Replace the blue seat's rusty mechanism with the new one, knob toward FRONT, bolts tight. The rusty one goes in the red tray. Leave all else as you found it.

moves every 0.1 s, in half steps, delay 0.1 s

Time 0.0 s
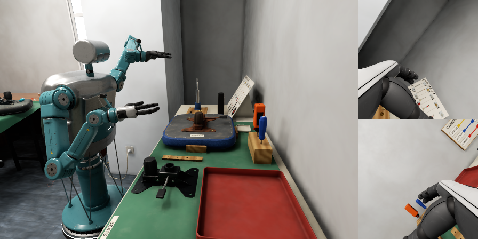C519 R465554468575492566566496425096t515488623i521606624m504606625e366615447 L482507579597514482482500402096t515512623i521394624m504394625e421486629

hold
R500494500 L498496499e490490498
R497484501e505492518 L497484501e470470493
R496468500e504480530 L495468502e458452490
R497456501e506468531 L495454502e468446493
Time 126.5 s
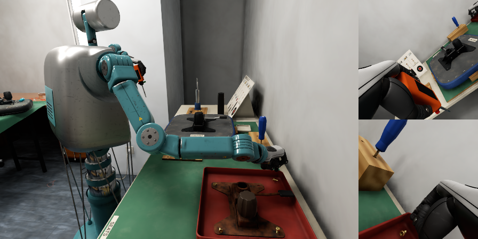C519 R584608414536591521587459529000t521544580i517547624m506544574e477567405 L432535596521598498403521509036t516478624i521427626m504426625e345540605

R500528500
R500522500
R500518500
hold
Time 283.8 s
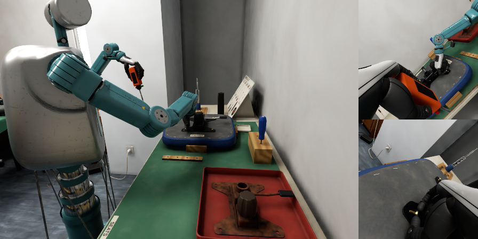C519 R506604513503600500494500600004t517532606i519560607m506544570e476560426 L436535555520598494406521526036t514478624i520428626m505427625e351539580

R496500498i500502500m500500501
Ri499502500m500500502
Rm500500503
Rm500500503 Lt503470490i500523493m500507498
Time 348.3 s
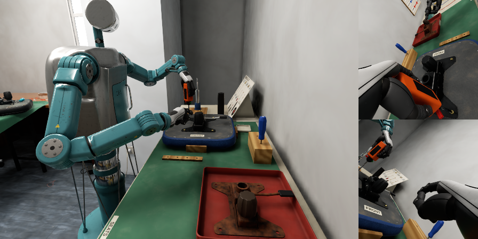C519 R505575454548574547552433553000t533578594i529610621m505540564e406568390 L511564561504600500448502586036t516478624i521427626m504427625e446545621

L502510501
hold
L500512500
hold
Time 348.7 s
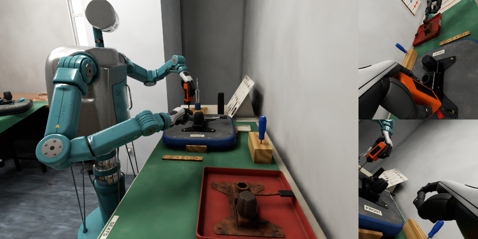C519 R505575454548574547552433553000t533578594i529610621m505540564e406568390 L511564561505600500448502586036t516478624i521427626m504427625e446545621

hold
Lt500470491i500524493
hold
L500512500
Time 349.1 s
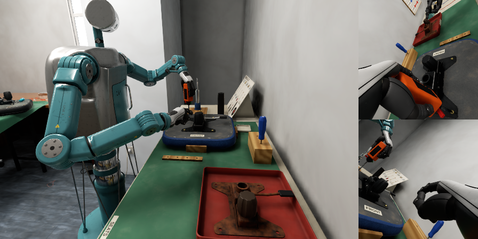C519 R505575454548574547552433553000t533578594i529610621m505540564e406568390 L511564561504600500448502585035t519478624i520427626m503428625e446545621

Lt496470490m501503499
Lt492470490
L496510498
Lt487470490i502524493m500501500
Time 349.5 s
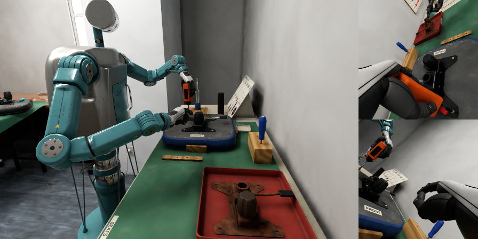C519 R505575454548574547552433553000t533578594i529610621m505540564e406568390 L511564561504600500447502585034t525478624i519427625m504430624e446545621

hold
Lt485470490
hold
Lt484470490
L499508497
L499504497t482470489m501501500
L499502497500502500500
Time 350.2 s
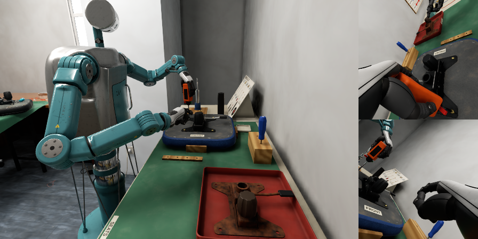C519 R505575454548574547552433553000t533578594i529610621m505540564e406568390 L511564561504600500446502584035t524478624i519427625m504430624e446545621

L499502497500490500500
L499502497498482499500
L501502498498480499500
L501502498500478500500
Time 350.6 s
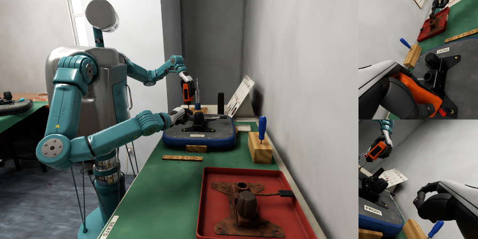C519 R505575454548574547552433553000t533578594i529610621m505540564e406568390 L511564561504600500435503576036t518479624i519427625m504429625e444545622

L503502499500478500500
L502500501500484500500t489470490i501524493m500504499
L502494501
L502494501500496500500
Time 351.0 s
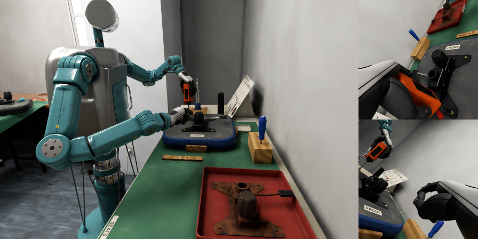C519 R505575454548574547552433553000t533578594i529610621m505540564e406568390 L511564561504600501425503566036t513478624i521427626m505427625e444545622

L502494501500490500500
L500494500500490500500
Lt495471490i500523493m500506498
L500494500
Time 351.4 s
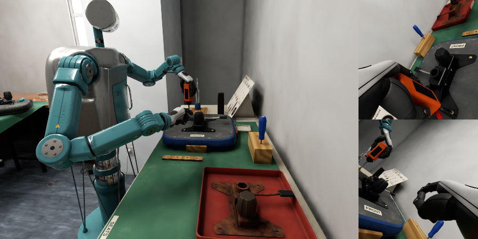C519 R505575454548574547552433553000t533578594i529610621m505540564e406568390 L511564561504600501420502561036t510478624i521428626m505426625e444545622

hold
Lt498471491i500522494
L500494500500496500500
L500494500500486500500
L498494499502478501500
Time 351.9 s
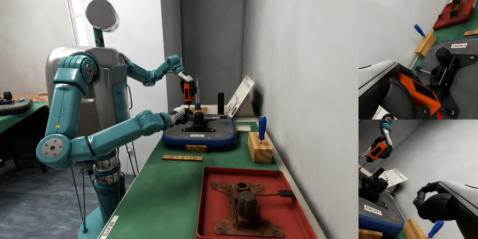C519 R505575454548574547552433553000t533578594i529610621m505540564e406568390 L511564561504600501417503556036t510478624i523428626m505426625e444546622

L498494499502474501500t500471491i498521494m499507498
L500494500501480498500t503471491m499508498
L500494500501490498500
Lt509471492m499509498
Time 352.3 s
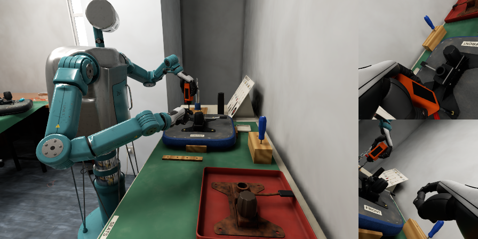C519 R505575454548574547552433553000t533578594i529610621m505540564e406568390 L511563561504600502410503544035t505477623i523429626m505425625e445546621

hold
Lt511471492
hold
hold
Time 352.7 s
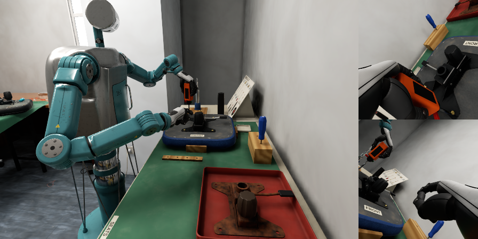C519 R505575454548574547552433553000t533578594i529610621m505540564e406568390 L511563561504600502410503544036t509478624i523429626m505426625e445546621

L498500499t509470491
hold
hold
hold
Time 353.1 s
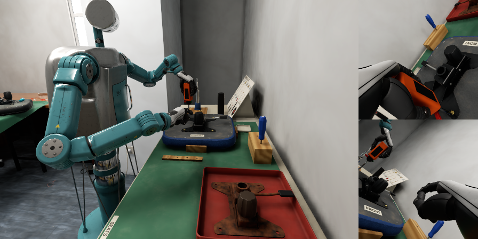C519 R505575454548574547552433553000t533578594i529610621m505540564e406568390 L511563561504600502410503544036t512479624i523429626m505427625e445546621

L500486500
L502470501t507469490m499507498
L512458499500504500500
L524460495500510500500
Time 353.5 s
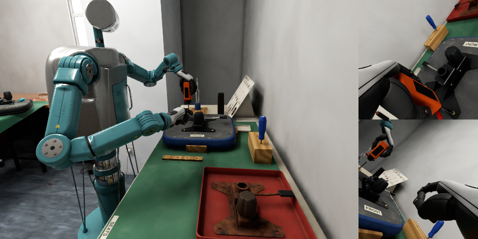C519 R505575454548574547552433553000t533578594i529610621m505540564e406568390 L512558561504600502411502545036t514479624i523428626m504427625e448545620

L553478488500518500500
L579496485499528502500
L598506482497534501500t506469490i498522493m499506498
L602508482498534499500
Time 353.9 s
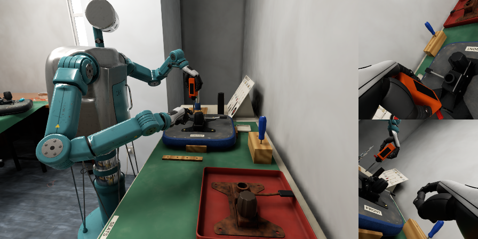C519 R505575454548574547552433553000t533578594i529610621m505540564e406568390 L524556558503600501418502558036t514479624i523428626m504427625e459544612

L593508482499532497500
L582504483499528497500
L567504488498524499500
L550502491499518497500
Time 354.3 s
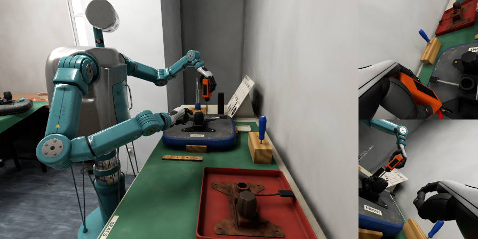C519 R505575454548574547552433553000t533578594i529610621m505540564e406568390 L543558555503600499433502574036t516479624i522428626m504427625e471541601

L528502495501510498500
hold
hold
hold
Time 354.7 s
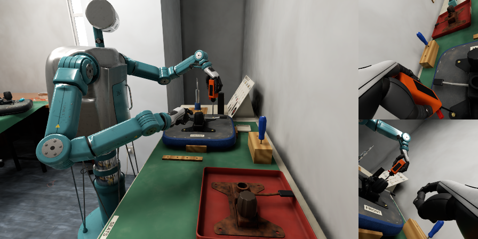C519 R505575454548574547552433553000t533578594i529610621m505540564e406568390 L548559554503600499438502579036t516479624i522428626m504427625e473539598

hold
L500496500
L502496501
hold
hold
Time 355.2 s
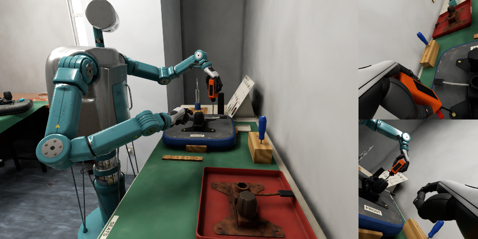C519 R505575454548574547552433553000t533578594i529610621m505540564e406568390 L548559554503600499438503579036t516479624i522428626m504427625e473539598

hold
L501502503
L504508506
L502510505
L501508503
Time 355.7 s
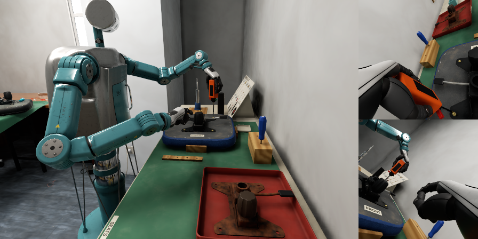C519 R505575454548574547552433553000t533578594i529610621m505540564e406568390 L549560555503600499438503579036t516479624i522428626m504427625e473540598

L500504500
hold
hold
hold
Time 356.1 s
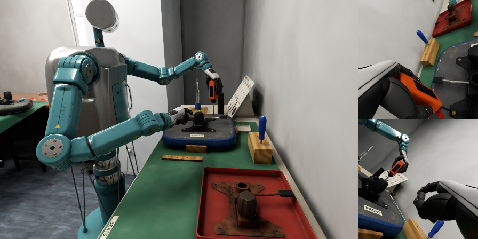C519 R505575454548574547552433553000t533578594i529610621m505540564e406568390 L549561555503600499438503579036t516479624i522428626m504427625e473540598

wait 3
L500500500
L500506500
L500508500
L500506500
L500504500
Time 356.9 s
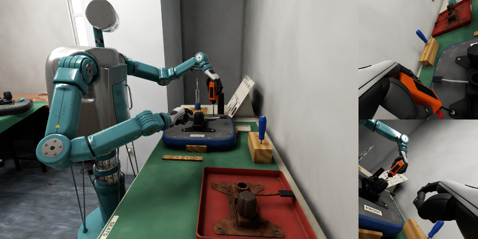C519 R505575454548574547552433553000t533578594i529610621m505540564e406568390 L549562555503600499438503579036t516479624i522428626m504427625e472541598

L498506499
L500510500
hold
L500512500t503470491i499523493m501506499
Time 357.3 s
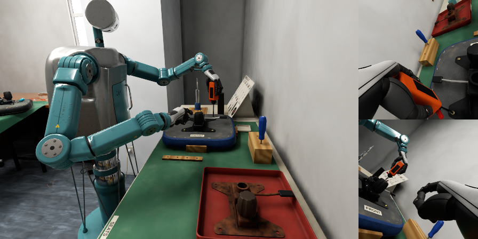C519 R505575454548574547552433553000t533578594i529610621m505540564e406568390 L549563555504600499438503578036t516479624i522428626m504427625e472541598

hold
L499514502
hold
hold
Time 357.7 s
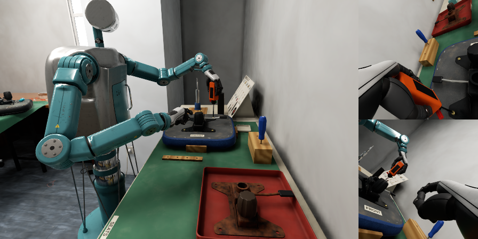C519 R505575454548574547552433553000t533578594i529610621m505540564e406568390 L549563555504600499438503579036t515478624i522428626m505427625e472541598

hold
hold
L500514500
hold
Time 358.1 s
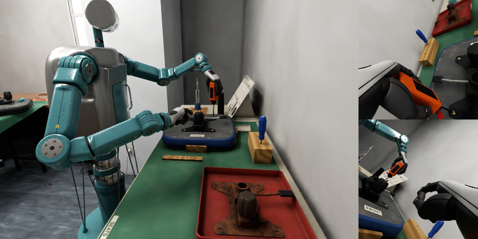C519 R505575454548574547552433553000t533578594i529610621m505540564e406568390 L549563555504600499438503578036t515478624i522428626m505427625e472541598

hold
hold
Lt505470490i498523493m500506498
hold
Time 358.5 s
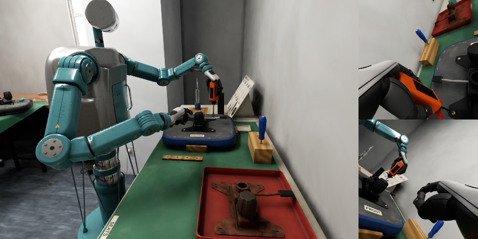C519 R505575454548574547552433553000t533578594i529610621m505540564e406568390 L549563555504600499438503578036t515478624i522428626m505427625e472541598

hold
hold
L499514502
hold
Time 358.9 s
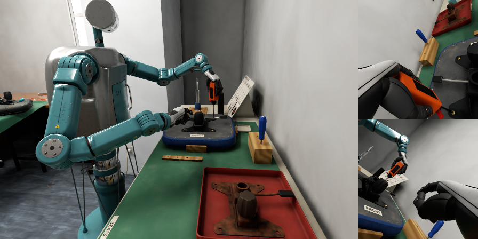C519 R505575454548574547552433553000t533578594i529610621m505540564e406568390 L549563555504600499438503578036t516479624i521428626m505427625e472541598

hold
hold
L500514500
hold
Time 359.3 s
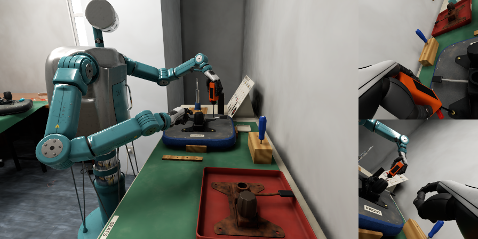C519 R505575454548574547552433553000t533578594i529610621m505540564e406568390 L549563555504600499438503578036t516479624i521428626m505427625e472541598

hold
L499514502
hold
hold
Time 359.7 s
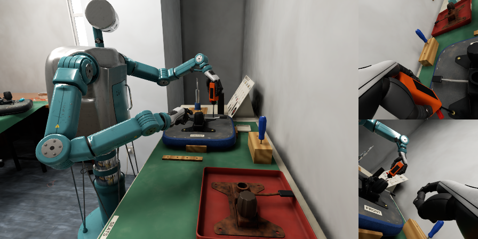C519 R505575454548574547552433553000t533578594i529610621m505540564e406568390 L549564555504600499438503578036t516479624i521428626m505427625e472541598

hold
L499514502
hold
hold
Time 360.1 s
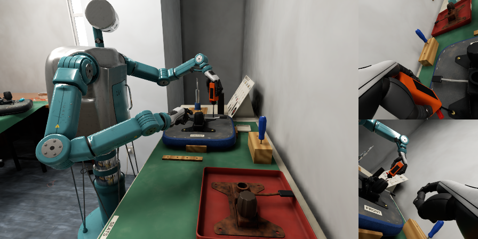C519 R505575454548574547552433553000t533578594i529610621m505540564e406568390 L549564555504600499438503579036t516479624i521428626m505427625e472541598

L500514500
hold
L499514502
L499514502
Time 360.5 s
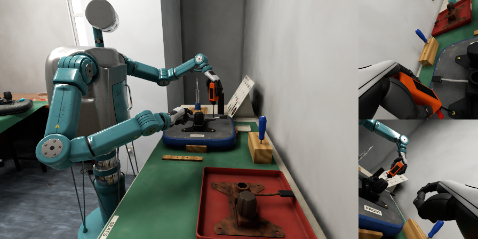C519 R505575454548574547552433553000t533578594i529610621m505540564e406568390 L549564555504600499438503579036t516479624i521428626m505427625e472542598

hold
hold
hold
L499514502
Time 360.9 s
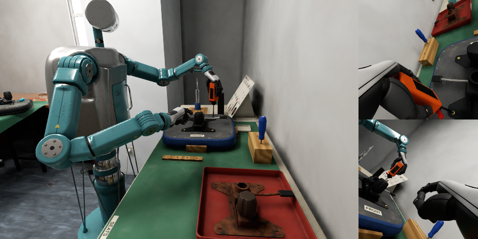C519 R505575454548574547552433553000t533578594i529610621m505540564e406568390 L549564555504600499438503578036t518479624i521428626m505428625e472542598

hold
Lt497470491m500503499
hold
Lt492470491m500501500
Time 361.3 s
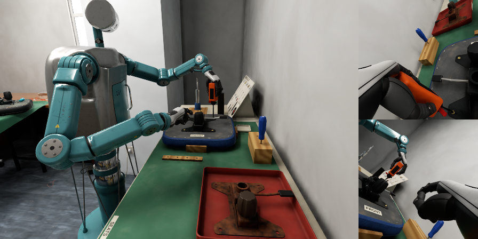C519 R505575454548574547552433553000t533578594i529610621m505540564e406568390 L549564555503600499437503578035t524479624i520428626m504430624e472542598

L498514499
Lt487470490
hold
Lt485470490
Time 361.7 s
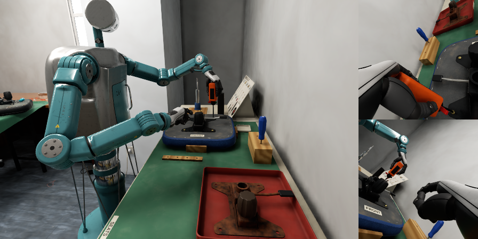C519 R505575454548574547552433553000t533578594i529610621m505540564e406568390 L549564555503600499436503577035t527479624i519428625m504431624e472542598

hold
Lt483469490
L498512499
L500508500t482469490
L500506500500500500500
L500506500501488498500t481469489
L500506500499480497500
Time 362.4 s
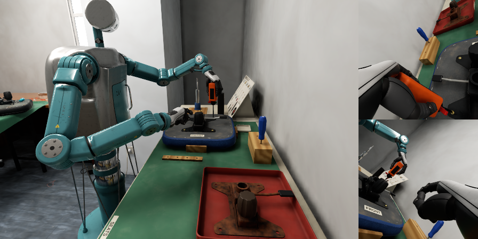C519 R505575454548574547552433553000t533578594i529610621m505540564e406568390 L549564555502600499434502575035t524479624i519427626m504431624e471542599

L500506500499476497500
L501506503500474500500
L501506503500474500500t487469490i502524493
L501504503501482498500
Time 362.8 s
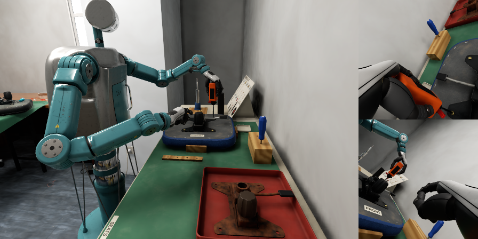C519 R505575454548574547552433553000t533578594i529610621m505540564e406568390 L549564555503600499419503559036t516479624i520427626m504428625e470544600

L502500501501494498500t490470490i501523493m501504499
L502498501500496500500
L500498500500492500500
L499496502500492500500t493470490i499522494
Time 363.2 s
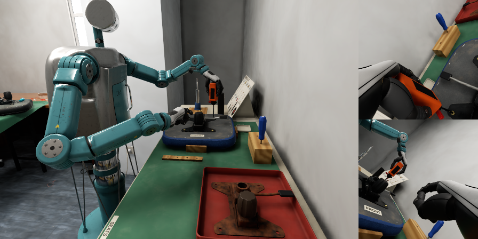C519 R505575454548574547552433553000t533578594i529610621m505540564e406568390 L549564555503600500414503551036t513479624i522428626m505428625e469545600

hold
Lt496470490m500506498
L500498500501502498500
Lt497471490
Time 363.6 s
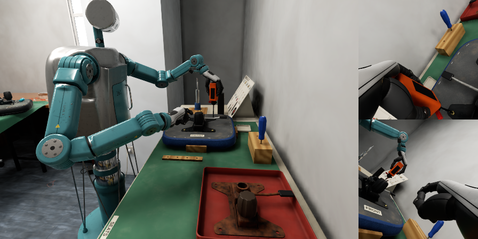C519 R505575454548574547552433553000t533578594i529610621m505540564e406568390 L549564555503600500412503548036t511478624i522428626m506427625e469545600

hold
Lt499470491
hold
L498498499500504500500
hold
L498498499502504501500t500470490m499506498
hold
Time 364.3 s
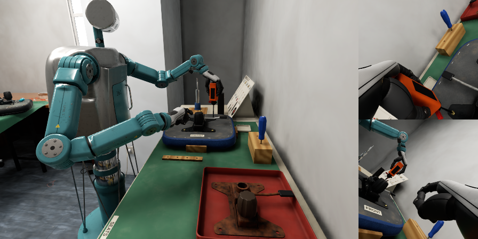C519 R505575454548574547552433553000t533578594i529610621m505540564e406568390 L549564555504600500412503548036t511478624i522428626m506427625e469545600

L498498499500504500500
Lt501470491i499523493
R499500502 L498496499
R501498512 L498482499
